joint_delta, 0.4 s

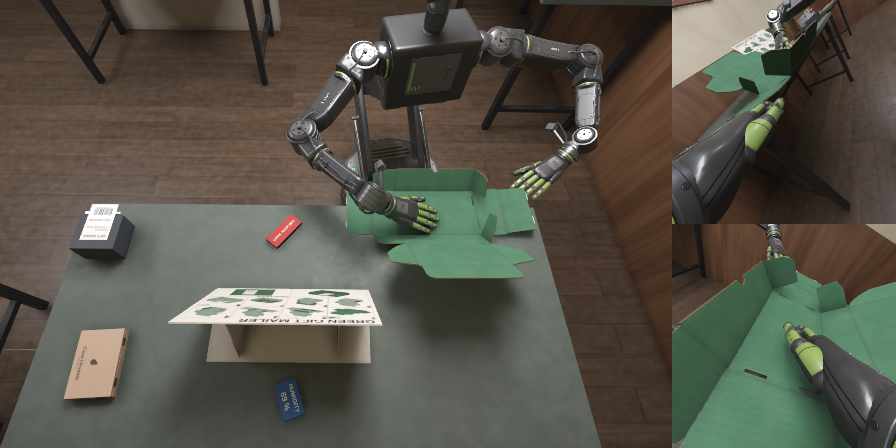R joints 73 48 -70 84 113 -73 -39, 489 -174 770, -21 10 -97, 30 95 4, 30, tips 55 103 75, 27 144 96, 4 153 102, -18 145 98, -40 124 84. L joints 59 78 -72 101 135 -45 -70, 442 274 737, 13 -31 -94, -39 86 -34, 30, tips 56 -104 75, 27 -143 97, 5 -153 103, -18 -145 97, -40 -123 85. Torso joints 227. Base. Camera 991 -486 1763, -45 9 -89, 18 98 1

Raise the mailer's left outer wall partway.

R506487484490487480512498t500500500i500500500m499496504r500491509l500500500 L600457541490437372621501i500500500m500500500r500500500l499500500 B500500500
